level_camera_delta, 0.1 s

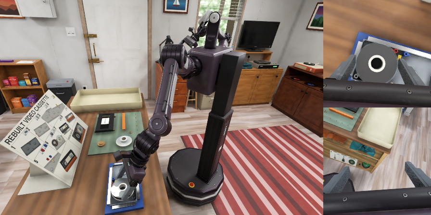R 161 255 1304, -69 71 -17, -50 -29 81, 110. L -126 580 393, -45 87 -20, -40 1 92, 85. Base. Camera 642, 2 50 86, 100 -4 0

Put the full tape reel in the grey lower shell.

R500500500500500500500 L501501500500500500490 B500500500
